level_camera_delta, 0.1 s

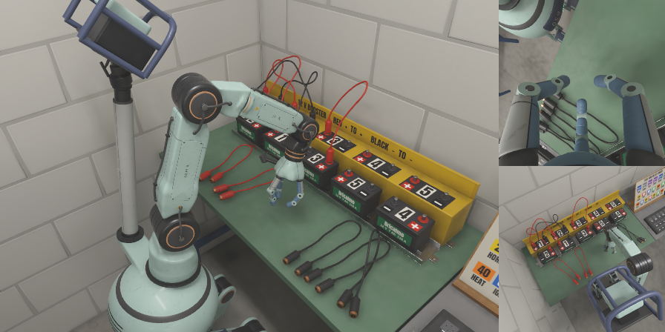R 54 831 906, -28 94 -21, 75 35 57, 43, tips 0 -30 147, 26 15 147, -25 15 146. Base. Camera 949, -3 61 80, 100 5 0

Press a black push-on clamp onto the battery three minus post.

R500500499500500500501i501500500m500500500 B494467500
